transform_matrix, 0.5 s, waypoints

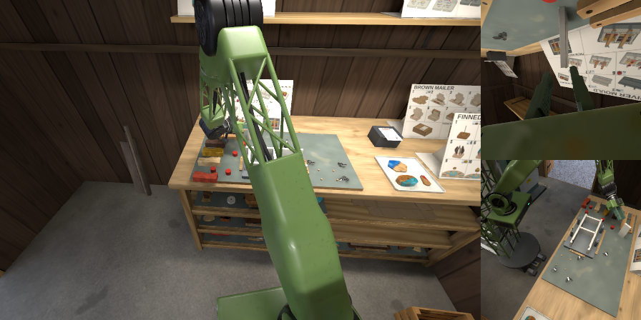R 899 14 974, 56 -73 -39, 72 67 -20, 32. Base. Camera 22 181 1534, 73 -11 -67, -15 -99 0
matrix: -0.405 0.720 0.564 0.899 0.172 0.666 -0.726 0.014 -0.898 -0.197 -0.393 0.974; gripper: 0.032
base: 0.000 0.000 0.000

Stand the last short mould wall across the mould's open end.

matrix: -0.250 0.683 0.686 0.902 0.232 0.730 -0.643 0.012 -0.940 -0.002 -0.341 0.944
